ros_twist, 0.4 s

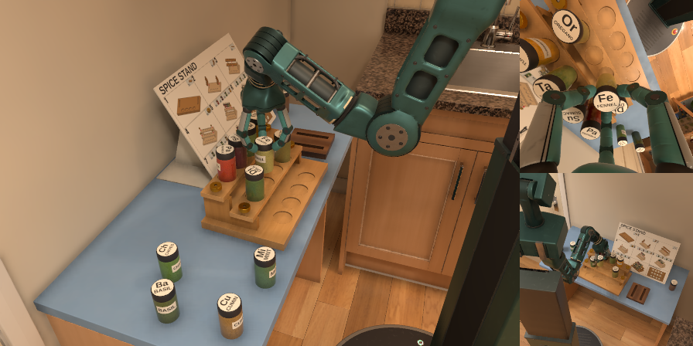R 403 -176 175, 0 0 -100, -13 99 0, 36, tips 0 -26 152, 23 13 152, -23 14 152. Base. Camera 382 666 680, 3 -82 -57, -100 -2 -3

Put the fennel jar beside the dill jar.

twist: {linear: {x: -0.001, y: -0.001, z: -0.047}, angular: {x: 0.01, y: 0.01, z: 0.00}}
gripper: {position: 0.022}
thumb: {thumb_x: 0.000, thumb_y: 0.000, thumb_z: 0.000}
index: {index_x: 0.000, index_y: 0.000, index_z: 0.000}
middle: {middle_x: 0.000, middle_y: 0.000, middle_z: 0.000}
cmd_vel: {linear: {x: 0.000, y: 0.000}, angular: {z: 0.000}}
